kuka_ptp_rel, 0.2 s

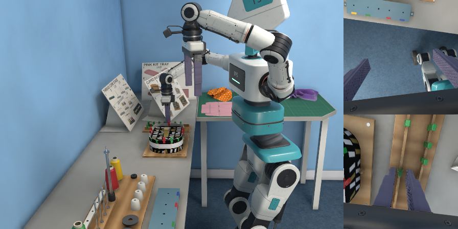R joints 98 73 -114 104 88 -74 46, 414 -405 62, 0 0 -100, -28 -96 0, 21. L joints 150 43 -124 76 -53 111 -153, 430 330 463, 0 0 -100, 0 -100 0, 128. Torso joints 375. Base. Camera 705 1496 790, -15 -93 -34, -98 18 -4

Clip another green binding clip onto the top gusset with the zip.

R: PTP_REL {A1 -1.31, A2 -0.44, A3 -0.31, A4 -0.49, A5 -0.58, A6 1.48, A7 0.13}
